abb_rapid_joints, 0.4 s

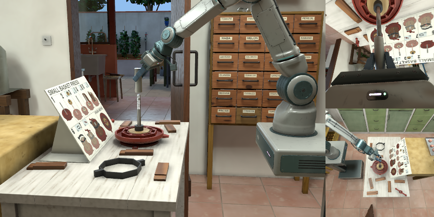R joints -6 21 -26 106 33 14 -29, 656 -167 277, 65 -20 -73, 28 96 -2, 29. Torso joints 516. Base. Camera 426 1273 456, 9 -97 -21, -100 -9 0
MoveAbsJ [-6.2,20.9,-26.3,106.2,33.3,13.8,-28.9], vmax, fine, tool0;
g_MoveTo 29.4;
Set_torso [516.1];
Set_base [0.0,0.0,0.0];

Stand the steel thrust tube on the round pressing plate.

MoveAbsJ [-0.3,21.8,-19.1,108.1,37.3,10.0,-33.3], vmax, fine, tool0;
g_MoveTo 19.5;
